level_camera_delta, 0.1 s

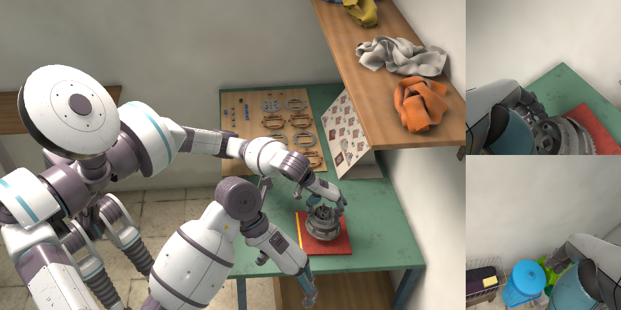R 84 893 507, 0 100 0, 75 0 -66, 119, tips 21 -14 152, 30 130 154, 6 130 155. L 279 1226 954, 0 100 -1, -100 0 0, 71, tips 22 -13 153, 34 -105 155, 8 -104 154. Base. Camera 1351, -3 69 72, 100 4 0

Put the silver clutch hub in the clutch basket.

R500500500500500500500t500500500 L501503495499500500485t501483498i498508500m501510498 B500500500
